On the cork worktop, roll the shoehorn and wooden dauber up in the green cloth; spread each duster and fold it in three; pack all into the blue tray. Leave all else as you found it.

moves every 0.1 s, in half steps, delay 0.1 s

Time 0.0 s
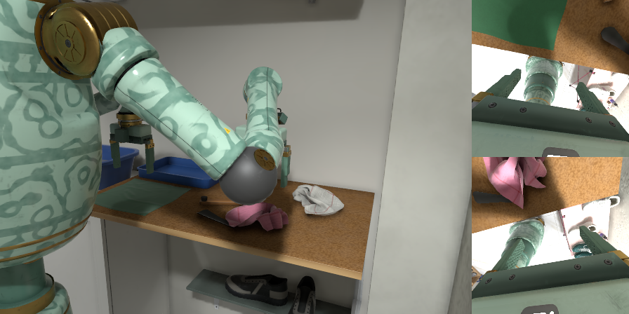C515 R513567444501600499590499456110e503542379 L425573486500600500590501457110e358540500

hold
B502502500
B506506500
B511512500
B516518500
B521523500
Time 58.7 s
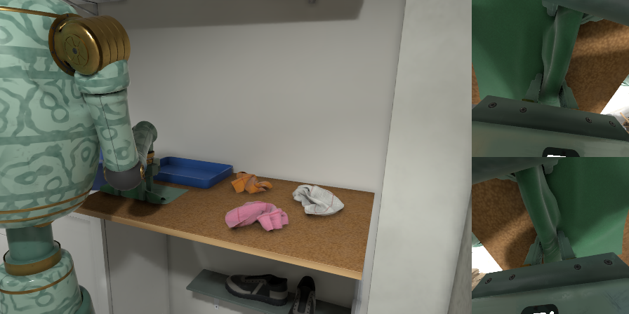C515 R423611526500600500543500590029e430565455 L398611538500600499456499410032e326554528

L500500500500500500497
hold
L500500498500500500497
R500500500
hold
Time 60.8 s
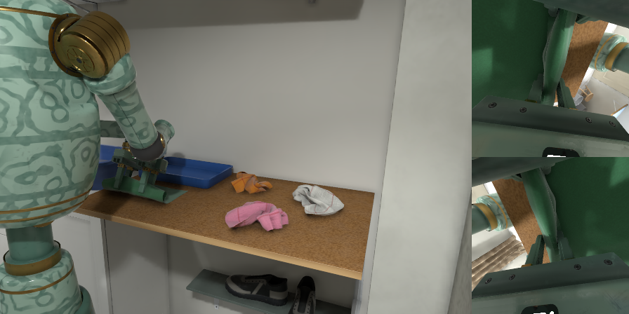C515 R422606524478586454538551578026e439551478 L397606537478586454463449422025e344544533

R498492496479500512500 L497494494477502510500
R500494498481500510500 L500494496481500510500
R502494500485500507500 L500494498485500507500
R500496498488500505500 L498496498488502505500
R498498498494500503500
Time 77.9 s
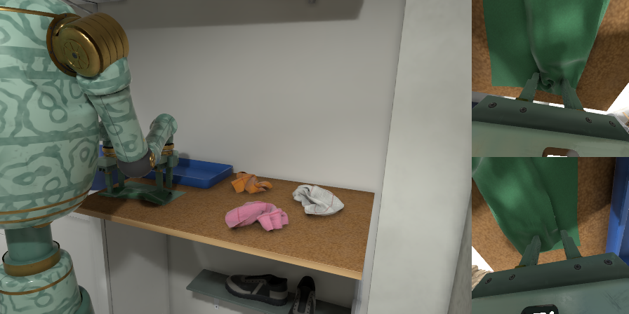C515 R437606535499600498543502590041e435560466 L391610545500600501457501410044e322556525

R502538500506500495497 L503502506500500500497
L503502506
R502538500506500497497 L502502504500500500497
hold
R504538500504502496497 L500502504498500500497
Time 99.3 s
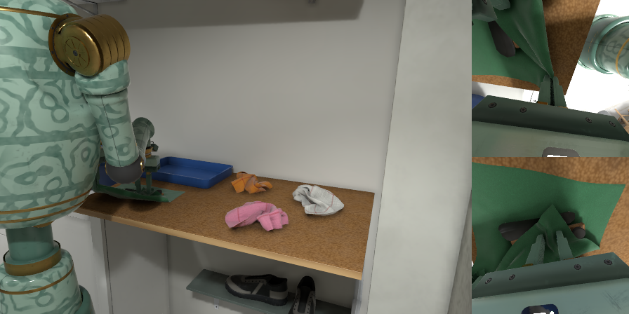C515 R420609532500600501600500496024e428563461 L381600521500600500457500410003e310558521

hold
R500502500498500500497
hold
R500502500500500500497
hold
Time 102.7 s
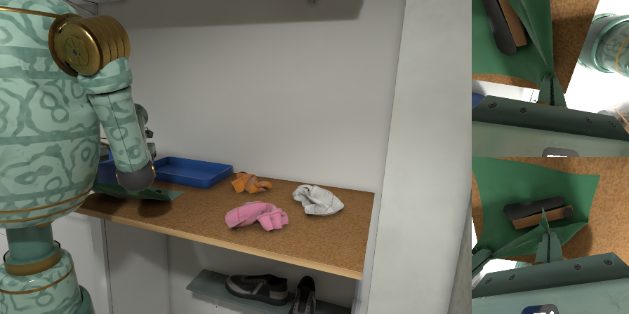C515 R420595523504599509600496498002e438565453 L380600521500600500457500410003e309557521

R500496456504492498500e523506464 L494504495
R499500460504492498500 L494504495
R497502464502494498500 L494504495
R497508466500492496500 L492506495
R497512466502492496500 L492508495
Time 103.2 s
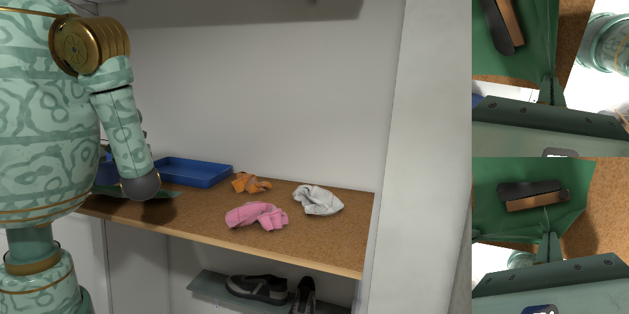C515 R420594512506599514600494505002e443567443 L379601520500600500457500410003e308558520

R499516466502492496500 L491512493
R499520466502492496500 L489514493
R499522468500494496500 L489514493
R502520472500494496500e501502466 L490512495
R504518478500494496500e506500471 L488510497
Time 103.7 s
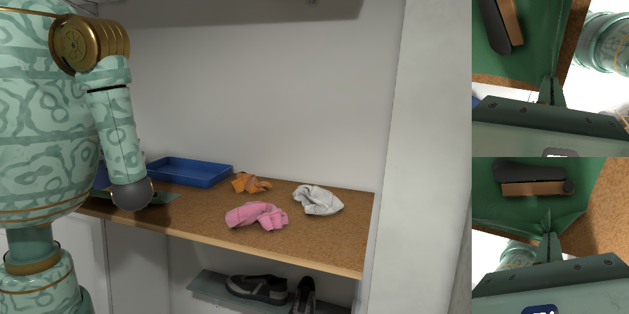C515 R418599503506599515599492512002e440569432 L377603517501600499457500410003e306559518

R504514482500496496500 L490508501
hold
hold
L492502505
hold
hold
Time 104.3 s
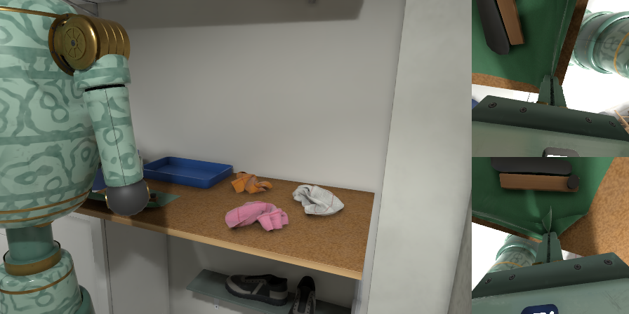C515 R417601499506598516598491515002e440569427 L377605516501600499457499410003e305559517

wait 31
R506506501498500498500 L497502506
R502510504494500499500 L501506506
R503512506492500499500 L502508504
R501514508492500501500 L504508504502500502500
R501516506490500503500 L504508504
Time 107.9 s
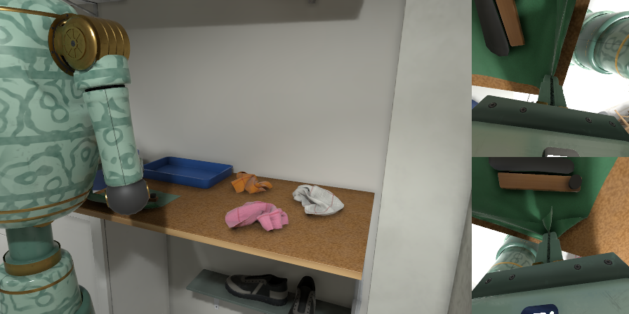C515 R417603500506599513598492516002e439569429 L377606517500600499457499410003e306559517

R503518506490500503500 L502510504
R505520508488500503500 L500512504
R503520508488500505500 L500512504
R503518506490500505500 L502510502
R504514504492500503500 L502508502
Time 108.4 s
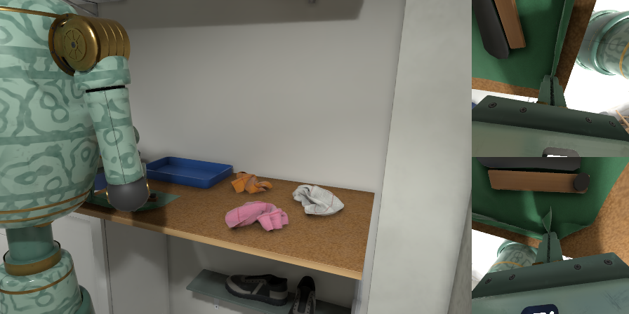C515 R417608502502600504599497516002e438569433 L378609518500600500457500410003e306560516

R502508502 L500506502
Re506500505
hold
R502500500
R502500500500500500526 L500498500500500500525
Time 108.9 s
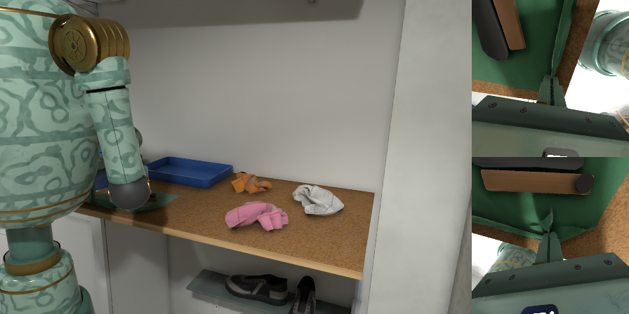C515 R418610502501600500599499516002e439569435 L378610518500600500457500410003e307560516

hold
hold
hold
hold
hold
R500484498500498500500 L498486496
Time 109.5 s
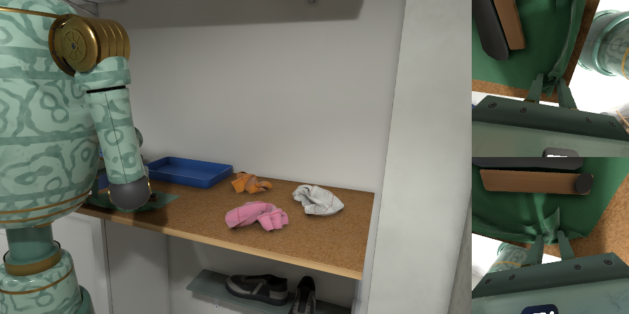C515 R418610502501600500599499516028e439569435 L378610518500600500457500410028e307560516

R499468494500496500500 L498474496
R499462492500494500500 L498468496e502498502
R499462494498492500500 L498466496
R502470498498490500500 L500470498
R502478500500488500500 L502478504
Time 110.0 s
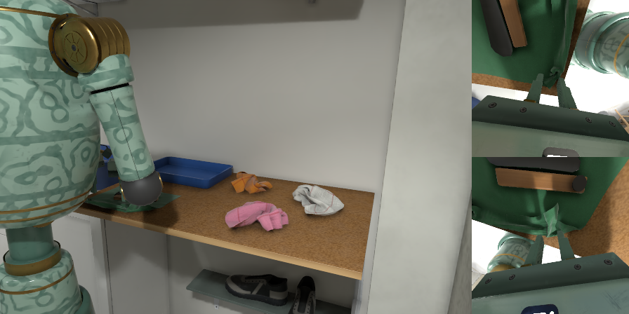C515 R418602501501600500598499521028e445568438 L378603517500600500457500410028e307559517

R505482506500482500500 L505482508
R507484509500478500500 L505484512
R509486513500474500500 L509484515
R511486515500472500500e530486525 L510484519
R514486517498468500500 L512484521
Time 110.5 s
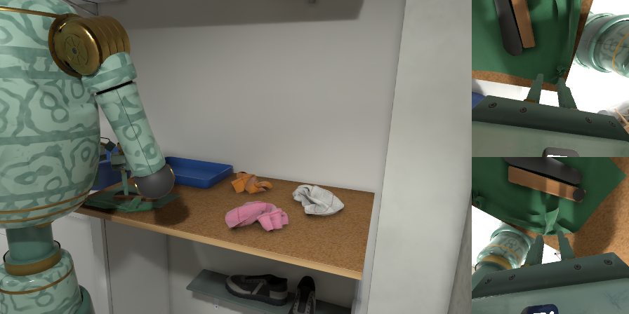C515 R420598504501600500592499540028e451565443 L380598520500600500457500410028e309558521

R514486519500466500500 L514486523
R514488521500464500500 L514486525
R512488521500464500500 L512488525
R512490519500464500500 L512488527
R514492519500466500500 L514488525e515496509
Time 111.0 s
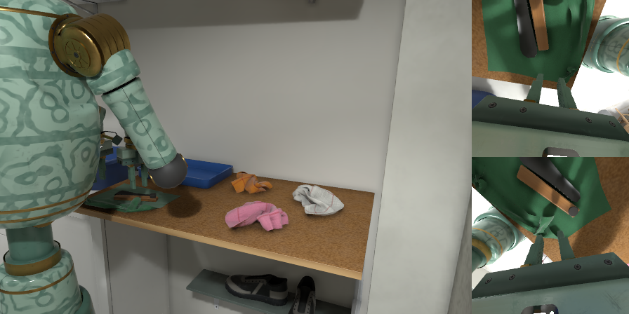C515 R423594509501600500574499568028e458561450 L383595527500600500457500410028e312555525

R514490521500468500500 L514490525e515496507
R512492519500468500500 L512492523e513494507
R510492517500472500500e503494512 L510492521
R509494515500476500500 L510492517
R507494511500482500500 L507492513
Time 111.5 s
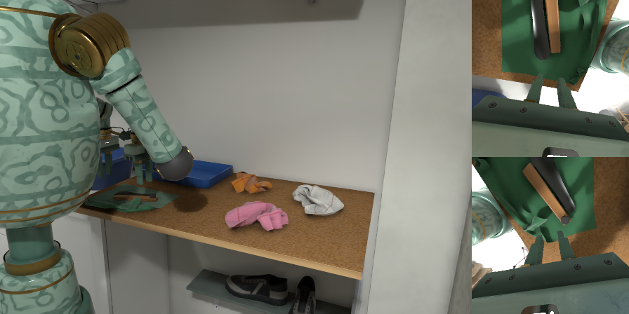C515 R426592514501600500551500586028e461558454 L386592533500600500457500410028e316554528

R507496509500486500500 L507494511
R502498504500492500500
hold
hold
hold
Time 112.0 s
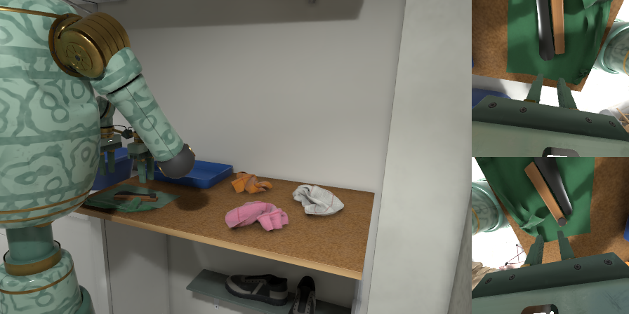C515 R427592516501600500543500590028e462557456 L388592535500600500457500410028e318553529

hold
L500498498
R500498500
hold
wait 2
R491504507500494500540 L501502514
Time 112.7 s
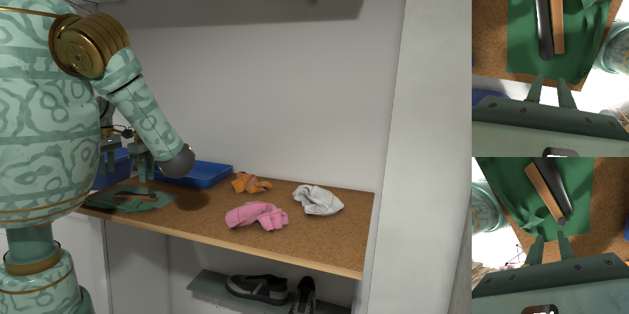C515 R427592516501600500543500590028e462557456 L388591535500600500457500410028e318553529

R479506516502486500540e471508509 L503504530
R470508523502482502533e459512514 L504504542
R464510523500480502500e462508519 L504504550
R462512525500478500500e460506522 L504506552
R466514527502478500500e455506518 L507506554
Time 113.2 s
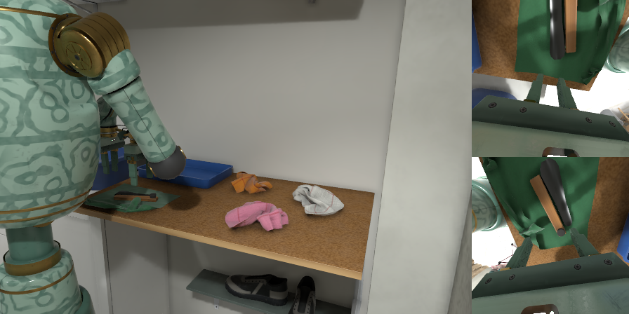C515 R422594520500600500532500595075e455559459 L388593543500600500457499410028e319552530

R468516523502482500500e459506514 L506506550
R472518521500484500500e459506510 L506506546
R473526518500484500500e452510504 L506508542
R475532518502486500500e446512497 L507510540
R481532516502488500500e449510494 L505510534
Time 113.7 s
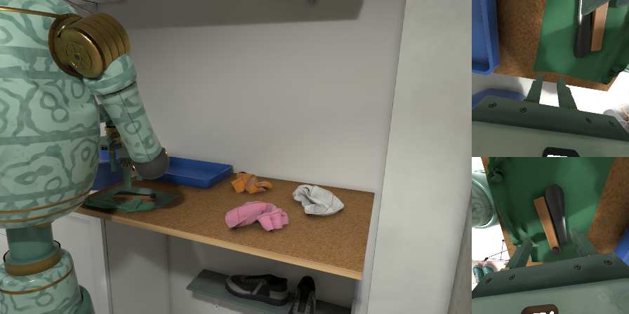C515 R413599526500600500515500599075e443560463 L390595556500600500457499410028e323550532

R485526511502492500500e462506497 L504506526
R490516505500496500500e480502498 L503502514
R498504502 L500500504
L500500500
hold
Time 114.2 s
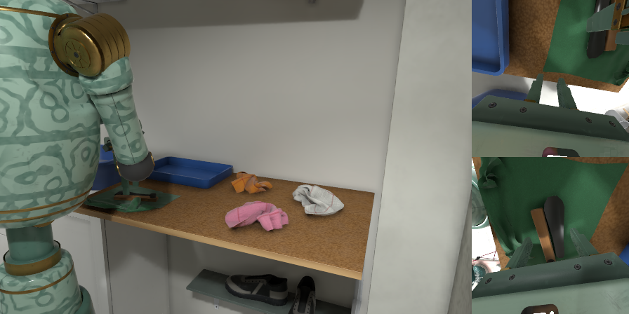C515 R410605529500600500508500600075e435561463 L391596562500600500457500410028e326549533

hold
hold
R500506500500502500500
R500514500500504500500
R500520498500506500500
R502522498500508500500
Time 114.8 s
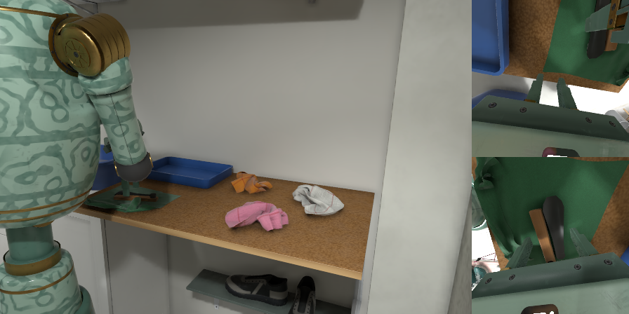C515 R410607529500600500510500599075e434562462 L391597562500600500457500410028e326549533

R502520500502506500500
R500516500502504500500
R500508500
hold
hold
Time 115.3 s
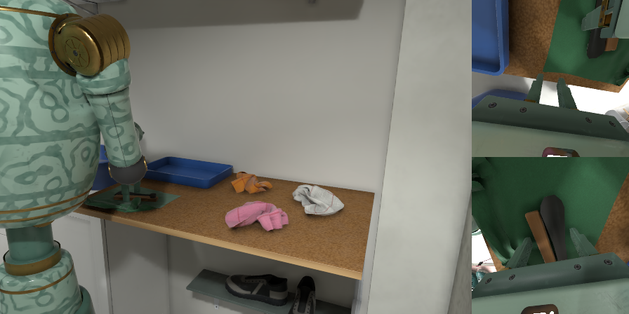C515 R410611529500600501514500599075e431563460 L391597562500600500457500410028e326549533

hold
R500500500500502500497
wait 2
R500498498500500500497
hold
R500500500500500500497
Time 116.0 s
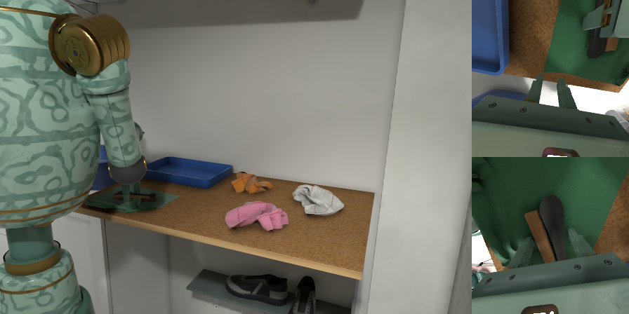C515 R410611529500600500515500599069e430563460 L391597562500600500457500410028e326549533

R500500500
R500498500500500500497
hold
R500500500500500500497
hold
